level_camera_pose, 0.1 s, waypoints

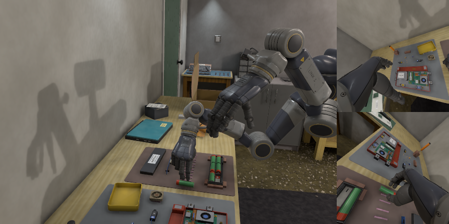R 79 524 857, 0 100 0, -33 0 -94, 22, tips 15 28 125, 24 65 126, 6 65 126, -10 40 66, -21 39 60. L 163 245 627, 0 100 0, 94 0 35, 96, tips 15 12 123, 21 -106 124, 4 -106 125, -13 -107 122, -28 -104 102. Base. Camera 572, 1 32 95, 100 -2 0
R520631464500600500467500406022t500500500i500500500m500500500r500500500l500500500 L541561407500600500594500535096t500500500i500500500m500500500r500500500l500500500 B500500500

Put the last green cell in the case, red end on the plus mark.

R518634464501600499473500404023t499499500i500500499r500500499
